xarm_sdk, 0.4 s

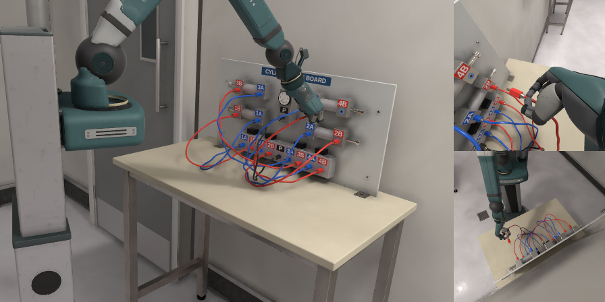R 654 -27 1113, 44 56 -71, 30 -83 -47, 0, tips 17 38 107, 19 52 109, 7 45 63. Base. Camera -115 -1030 1396, 42 85 -31, 90 -43 5
arm.set_servo_cartesian([653.5, -27.5, 1112.8, -146.6, -32.2, 0.6])
arm.set_gripper_position(0)
arm.move_thumb(17.5, 37.5, 106.7)
arm.move_index(18.9, 52.1, 108.6)
arm.move_middle(6.5, 44.9, 62.9)
base.move(0.0, 0.0, 0.0)

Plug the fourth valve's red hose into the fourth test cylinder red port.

arm.set_servo_cartesian([736.7, -9.8, 1110.5, -144.9, -31.1, 0.2])
arm.set_gripper_position(4)
arm.move_thumb(21.2, 61.6, 89.3)
arm.move_index(25.2, 29.1, 88.7)
arm.move_middle(6.5, 44.2, 63.4)
